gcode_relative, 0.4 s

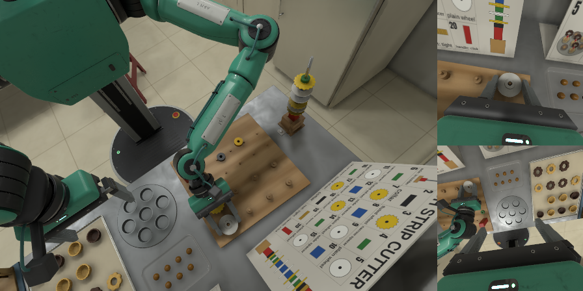R 603 -93 1047, 0 0 -100, 0 -100 0, 110. L 719 91 793, 74 -3 -67, -4 -100 0, 52. Camera 816 95 1457, -42 15 -90, 57 81 -13

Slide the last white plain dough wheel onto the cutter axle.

T2 G91 G1 X-2.2 Y6.1 Z30.9 A0.0 B0.0 C0.0 S42.5
